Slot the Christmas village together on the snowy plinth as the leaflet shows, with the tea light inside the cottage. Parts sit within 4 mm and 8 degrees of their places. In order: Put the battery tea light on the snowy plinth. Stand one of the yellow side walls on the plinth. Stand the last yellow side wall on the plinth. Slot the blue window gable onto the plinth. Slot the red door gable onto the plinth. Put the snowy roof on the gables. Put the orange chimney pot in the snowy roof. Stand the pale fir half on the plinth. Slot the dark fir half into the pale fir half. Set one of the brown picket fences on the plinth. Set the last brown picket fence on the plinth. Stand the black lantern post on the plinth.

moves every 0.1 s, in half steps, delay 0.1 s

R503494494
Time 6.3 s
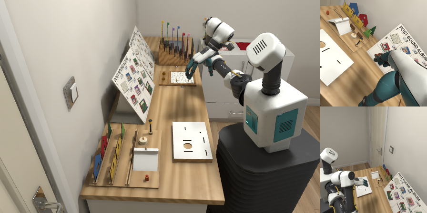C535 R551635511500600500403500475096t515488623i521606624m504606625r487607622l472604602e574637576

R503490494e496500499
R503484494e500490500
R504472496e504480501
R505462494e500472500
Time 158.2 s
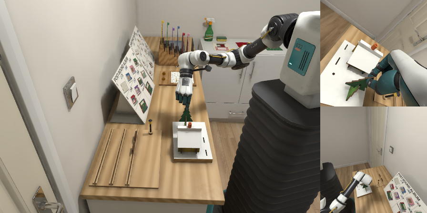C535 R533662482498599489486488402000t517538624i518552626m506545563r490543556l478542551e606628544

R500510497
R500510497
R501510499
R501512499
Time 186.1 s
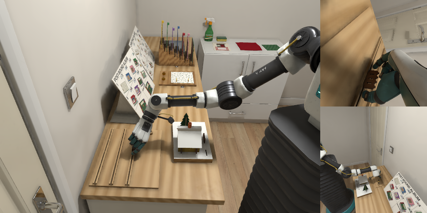C535 R472693447444583501496498400039t515510625i515584625m507543574r490541566l479539560e573631459

R501496499
R501496499
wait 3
Rt500504500i500495500
hold
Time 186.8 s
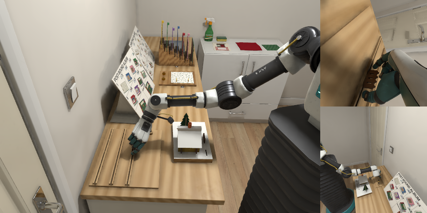C535 R472693447444583501496498400039t515510625i515584625m507543574r490541566l479539560e573631459

Rt500504500i500495500
Rt500504500i500495500
Ri500495500
Rt500503500i500495500
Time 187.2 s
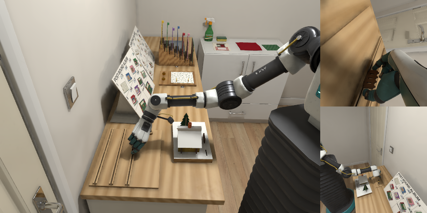C535 R472693447444583501496498400031t515514625i515578625m507543574r490541566l479539560e573631459

Rt500501500i500499500
Rt500506499i500495499m500500499r500500499l500500499
Rt501511498i501490498m500500497r500500497l500500497
Rt501513498i501487498l501500497
R504482498m500500497r500500497
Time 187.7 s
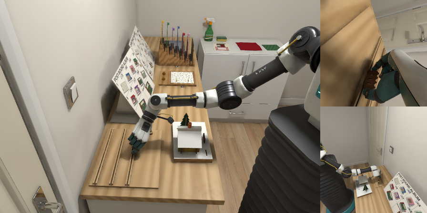C535 R472693447444583501496498400028t515516624i515575625m507543573r490540565l479539559e573631459

R504458498t500513498i501486498m500500497r500500497l501501497
R513430495m500500497
R529410489m500500497r500500497
R552406480t501514498m500500497r500500497l500500498
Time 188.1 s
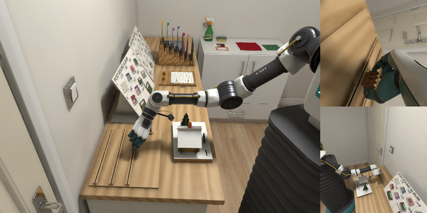C535 R472687447444583501496498400027t515517624i515574625m507543569r490540561l480540555e575632461

R571414474
R587430469m500500497r499501497l500500498
R596444464500498500500
R602456464
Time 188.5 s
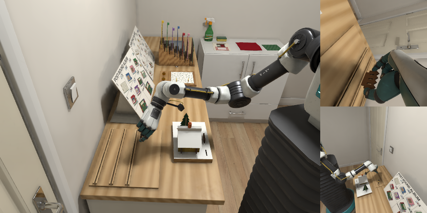C535 R484671442444583501496499400027t515517624i515574625m507543566r490540558l479540553e588637470

R605464467m500501498r500501499l500501499
R609474471
R611480475
R615488479m500501499r500501499l500501499
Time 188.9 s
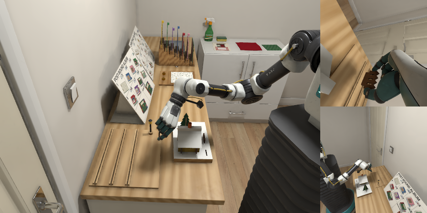C535 R504663436444583501497499400028t515517624i515574625m507544563r490542557l479541552e604638480

R614492484500498500500
R616502491
R612508498
R611518505
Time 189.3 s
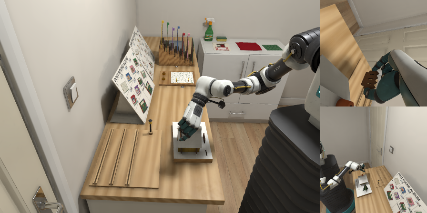C535 R526662434443582500497499400028t515517624i515574625m507545562r490542556l478542551e622632493

R608524511
R604536515500498500500
R595550518
R571570520
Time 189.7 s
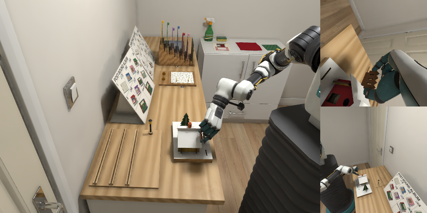C535 R548667436443582500498498400028t515517624i515574625m507545562r490542556l478542551e636614507

R539586520
R506586511
R483570503
R477546498500498497500
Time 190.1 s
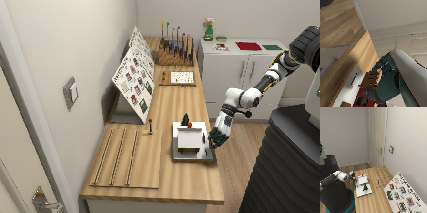C535 R557682440443582500498498400028t515517624i515574625m507545562r490542556l478542551e648617501

R486520498
hold
hold
hold
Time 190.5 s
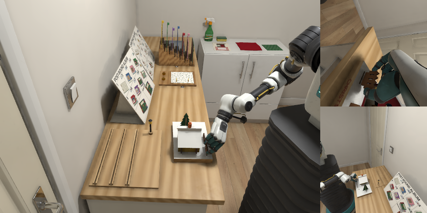C535 R554688440444583499499498400028t515517624i515574625m507545562r490542556l478542551e648623496

Rt500514498
hold
R496498496
R494500495
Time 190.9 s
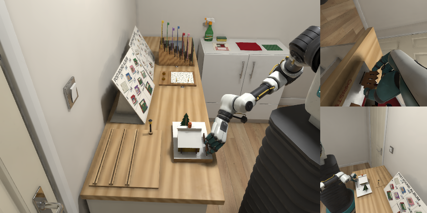C535 R555688440444583499499498400028t515517624i515574625m507545562r490542556l478542551e648623496

hold
hold
hold
R500498497503500500500
R501500493507500498500
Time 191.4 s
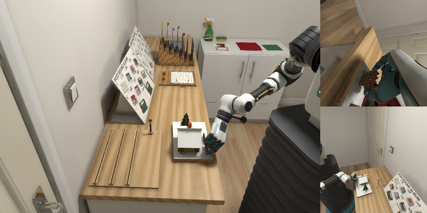C535 R554688440444583499499498400028t514517624i515574625m507545562r490542556l478542551e648624496

R503500491508500497500
R501500493
R500502497
hold
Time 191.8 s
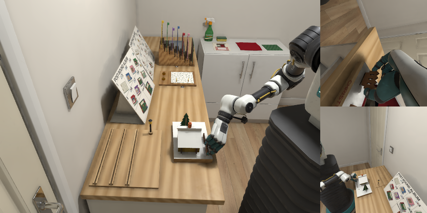C535 R555688439445583503499502400028t514517624i515574625m507545562r490542556l478542551e650627492

R499502499
hold
R498502496
R498502496
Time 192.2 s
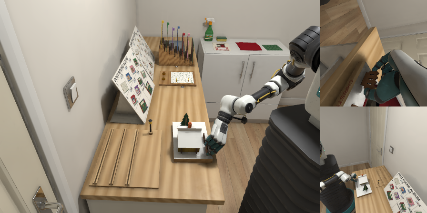C535 R555689440445583503499502400028t514517624i515574625m507545562r490542556l478542551e650627492

R498502496
R499504499497500500500
R499504499
R499506501494500500500
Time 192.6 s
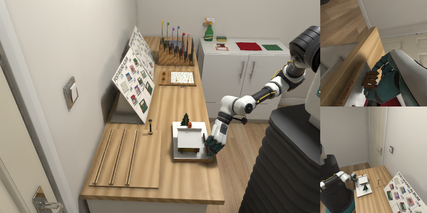C535 R555690439445583502499502400028t514516624i515574625m507545562r490542556l478542551e650628491

R499506499494500500500
R499506499
R500504497497500500500
hold
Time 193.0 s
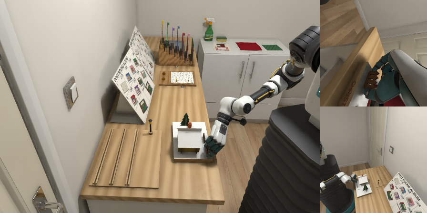C535 R555691440445583499499498400028t514516624i515574625m507545562r490542556l478542551e649627493

hold
R499498499
hold
Rt501512499i502489498
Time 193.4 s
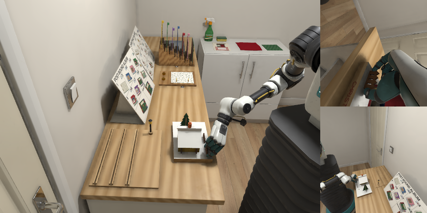C535 R555692440445583499499498400028t514516624i515574625m507545562r490542556l478542551e649626493

Rt501505499i501495499
Rt500499500i500501500
Rt500497500i500503500
Rt500495500i500505500
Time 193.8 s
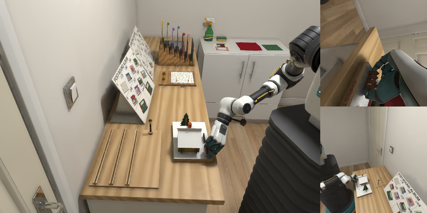C535 R555692440445583499499498400030t514516624i515575625m507545562r490542556l478542551e649626493

Rt500494500i500508500m500499504r500500503l500499503
Rt501497500i500505500m500498507r500499504
Rm500499508r500498507l501498506
R500496497m500499507l500499503
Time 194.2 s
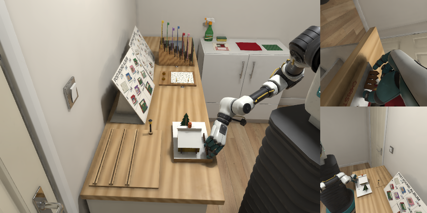C535 R555692440445583499499498400038t514510624i515582625m507544566r490542558l478541553e649626493

R510480498t500501500m500500505r500500504
R524458498500502500500r500500502l500500502
R517428488500508497500r500500502
R494408475498516493500r500500502
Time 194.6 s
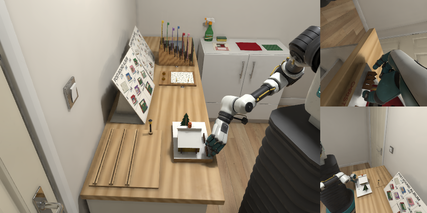C535 R557688440445583499498498400037t515511624i515583625m507543573r490541564l478540556e650623496

R455404463500526489500m499500501r500500502l500500502
R425414460500532486500
R407426462498536484500m500500501
R403434469498536484500l501500501
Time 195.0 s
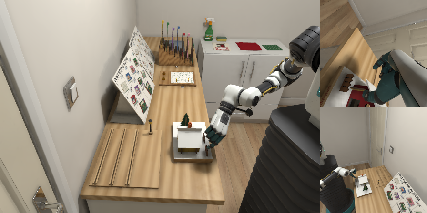C535 R551672435451587506484497401037t515511624i515583625m506543574r490541566l478539559e646628493

R403440480497538483500
R408444493495538485500
R413448511495538485500
R420452527494538486500
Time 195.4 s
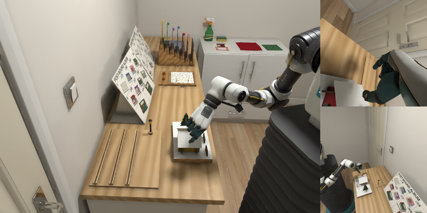C535 R533660432463592514460498409037t515511624i515583625m506543575r490541566l479539560e627645473

R428456545492538485500
R435458557491538486500
R440462573490536488500
R446464584490536490500
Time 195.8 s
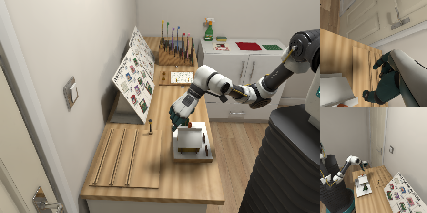C535 R519652440477596517438499422037t515511624i515583625m506543575r490541566l479539560e609641478

R452470595490538490500
R459478596490536490500
R467492585491530492500
R475504564491522495500
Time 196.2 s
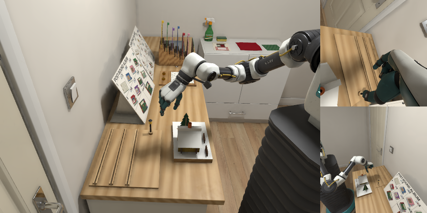C535 R510647457488598515421499439037t515511624i515583625m506543575r490541566l479539560e603621499

R487508534494512497500
hold
R499500499
hold
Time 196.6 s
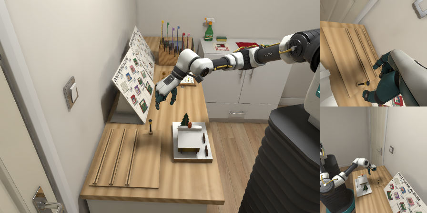C535 R507648466492599512415499448037t515511624i515583625m506543575r490541566l479539560e603611506

hold
hold
Rt500496501i501505501m499501508
Rt500488501i504514501m498508528
Rt500481500i507519500m499535546
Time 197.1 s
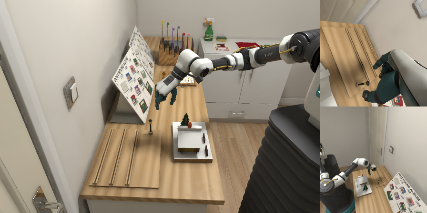C535 R506648466492599512415499448038t515510624i515584626m506543576r490541566l479539560e603612506

Rt500481498i506517498m500557541
Ri505510498m500548523
Rm502530504
Rm501514499
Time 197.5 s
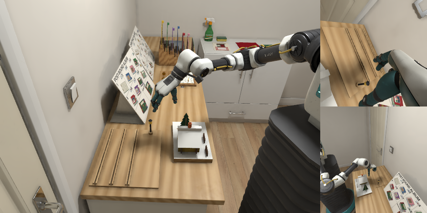C535 R507648466492599512415499448094t515490624i522605625m505593626r490541566l479539560e603612506

hold
R496502502500504500500t500509501i500491501m501489500
R483518509497512497500t500511501i500489501m500488500
R468536519493520496500t500515501i500487500m500488500
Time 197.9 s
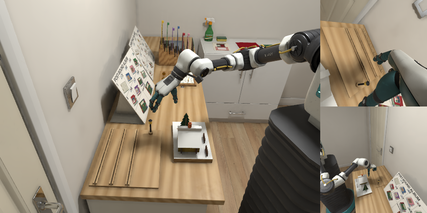C535 R506648466492599512415499448096t515489623i523604625m506603625r490541566l479539560e603612506

R454554526491526495500t500513500i500489500m500488500
R449562531490530496500t500513500i500488500m500488500
R447566533489532495500t500513500i500487500m500488500
R450560533490530496500t500512500i500488500m500488500
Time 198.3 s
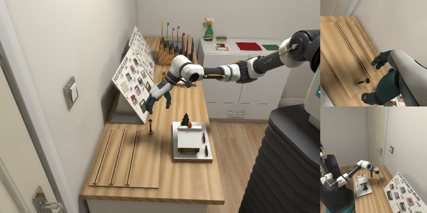C535 R499658471497600507407500462064t515507624i523587625m506585625r490541566l479539560e599624495

R460548525491524497500t500511500i500488500m500488500
R472534518494518500500t500509500i500489500m500490500
R486516509497510500500t500507500i500495500m500495500
Rt500502500i500496500m500497500
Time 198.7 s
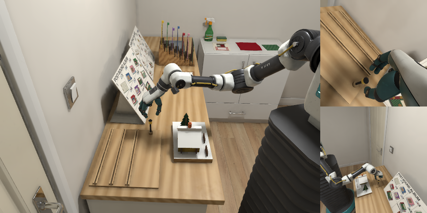C535 R491668476500600500402500478036t515521624i523572625m506571625r490541566l479539560e594630486

Ri501500500m500499500
Rt500503499i500497499m500497499r500500499l500500499
Rt500502500i500499500m500499500r500499500l500499500
Rt500503500i500498500m500498500r500500499
R503496500t501507499i500497500m500497499r500500498l500500498
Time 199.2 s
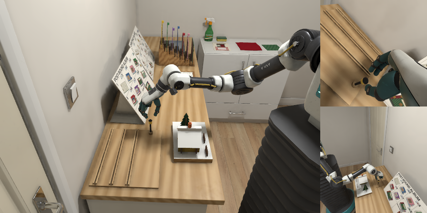C535 R490669477500600500402500480027t515525624i524568625m506567625r490540566l479539559e593630485

Rt500500501i500501500m500501500r499500500l500501500
R504494501t500499500r500500501
Rl500500501
hold
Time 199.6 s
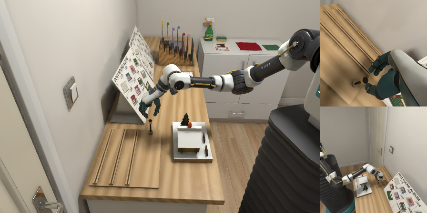C535 R490669477500600500402500480027t515526624i524568625m506568625r490540566l479540559e593630485

Rt500499500
R500498497
R497506497
R496518496500498500500
R496524496
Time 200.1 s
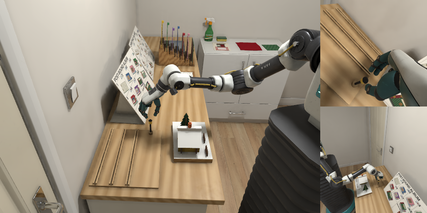C535 R490670477500600500402500480028t515525624i524568625m506568625r490540566l478539559e593630485

R500522497
R501522499
R501526499
R501526499
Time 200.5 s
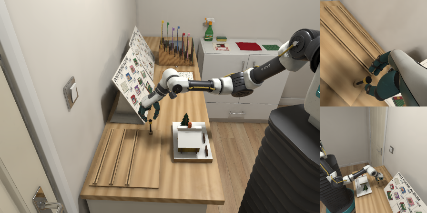C535 R489675477500600500402500479028t515525624i524568625m506568625r490540566l478539559e593632483

R501520499
R501508499
hold
hold
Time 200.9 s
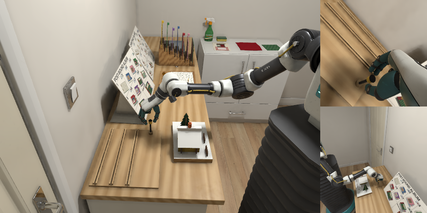C535 R489679477500600500402500479028t515525624i524568625m506568625r490540566l478539559e593633481

Rt500503500i500497500m500497500
Rt500505500i500496500m500495500
Ri500495500
R501498499t500504500i500495500m500495500
Rt500504500i500495500m500495500
Ri500495500m500495500
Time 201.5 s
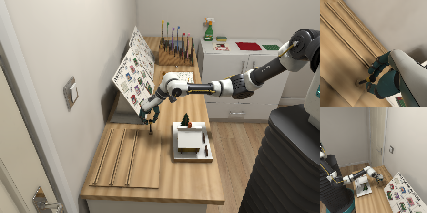C535 R489679477500600500402500479018t515530624i524563625m506563625r490540566l478539559e593633481

Rt500504500i500495500m500495500
Rt500504500i500495500m500495500
Rt500499500i500499500m500495500
Rt500505499i499498499m500499499r500500499
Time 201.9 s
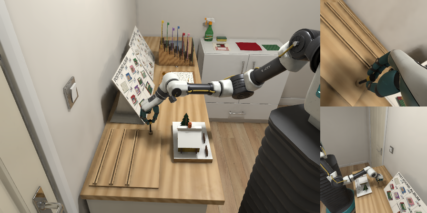C535 R489679477500600500402500479010t515533625i524558626m506558626r490540566l478539559e593633481

Rt501511496i499496498m500497497r500500497l501500498
Rt501513496
R503494497t501510497r500500497l501500497
R506474497500502500500t501510497i499494498m499495498r500500497
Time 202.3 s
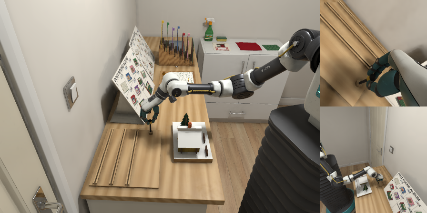C535 R489679477500600500402500479009t515534624i524558625m506558625r490540564l479539558e593633481

R510450498500506500500l500500498
R528436499501516501500r500500497l500500498
R552438497500530500500t501510497r500500497l500500498
R571446495500538500500t501511497i498493498l500501498
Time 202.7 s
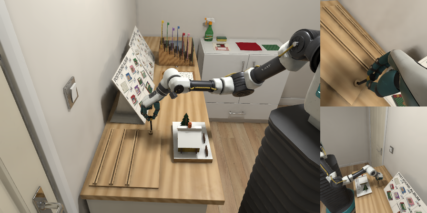C535 R491672477500600500401500483008t515535624i524558625m506556624r491540561l479539555e595632484

R575456493500542500500t501513496i498492497m500495498r500501497l500501498
R573464492500542500500l500501498
R572470493500542500500l500501498
R571474495500542500500r499501499
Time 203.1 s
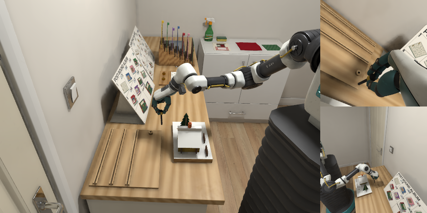C535 R505663476499600500400499510007t515535624i524558625m505556625r491541558l479540553e607628494

R571476495499542499500l500501499
R571478495500542497500
R571482495500542497500r500501499
R572486493501542499500
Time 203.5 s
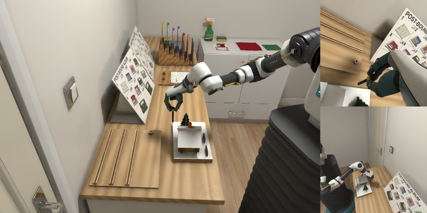C535 R518659476499600500407499536007t515535624i524558625m506556625r490542557l478542551e615623501

R570488492501542499500
R570492492500542497500
R569496494500542497500
R571502495501542499500
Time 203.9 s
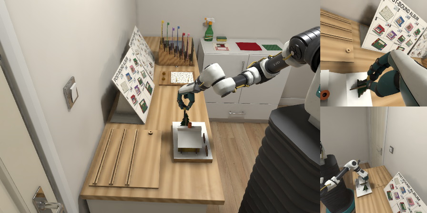C535 R532657475499600500421499561007t515535624i524558625m506556625r490542556l478542551e621625499

R569510494501542499500
R569524494500540497500
R565540492500538497500
R549554494501528499500
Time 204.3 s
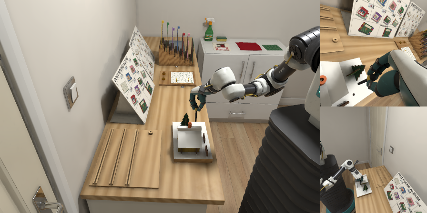C535 R546658474499600500440499580007t515535624i524558625m506556625r490542556l478542551e630636487

R527558495501516499500
R508542497
hold
R498502496500500500500
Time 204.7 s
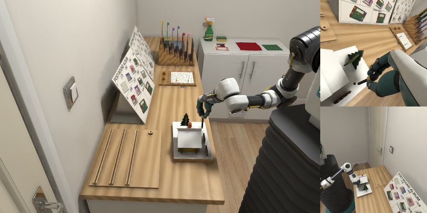C535 R553668474500600500451500587007t515535624i524558625m506556625r490542556l478542551e639642476

R498498496
hold
hold
hold
R497500494
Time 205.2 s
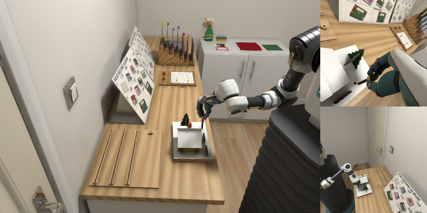C535 R553669474500600500451500587007t515535624i524558625m506556625r490542556l478542551e639642475

hold
hold
hold
R497498497
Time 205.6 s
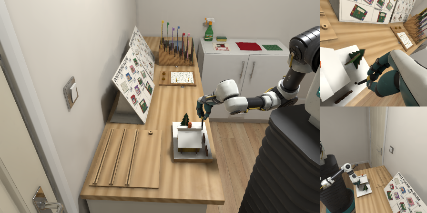C535 R552669474500600500451500587007t515535624i524558625m506556625r490542556l478542551e639643474

R497502497503502503500
R497508497503502506500
R498510496503500506500
R498510496
R497510497
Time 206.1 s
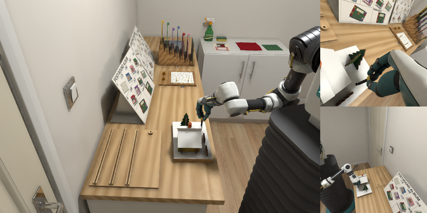C535 R552671474497600502452497588007t515535624i524558625m506556625r490542556l478542551e640644472

R499512499
R499510499
R500508497
R498506496
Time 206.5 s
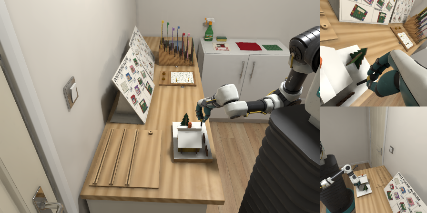C535 R552673474497600502452497587007t515535624i524558625m506556625r490542556l478542551e641644471

R498506496
hold
R499502499t501513496i498491497m501496499r500501500
hold
